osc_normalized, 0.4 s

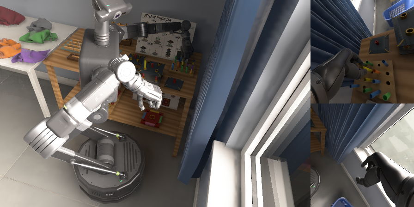R 207 -336 1128, 0 0 -100, 100 9 0, 23, tips 15 20 125, 15 73 125, 7 44 74, -10 40 66, -22 39 59. L 540 375 867, 0 0 -100, -14 99 0, 0, tips 15 -36 124, 16 -59 125, 6 -44 70, -10 -40 62, -21 -39 55. Base. Camera 105 -950 1757, 14 70 -70, 99 -12 8

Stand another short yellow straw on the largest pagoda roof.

[-0.002, 0.000, 0.000, 0.000, 0.000, 0.000, 0.51, 0.000, 0.000, 0.000, 0.000, 0.000, 0.000, 0.000, 0.000, 0.000, 0.000, 0.000, 0.000, 0.000, 0.000, 0.000, -0.389, -0.030, 0.386, 0.000, 0.000, 0.000, 1.00, 0.000, 0.000, 0.000, 0.000, 0.000, 0.000, 0.001, -0.001, -0.022, 0.001, -0.005, -0.013, -0.006, -0.009, -0.017, 0.000, 0.000, 0.000]
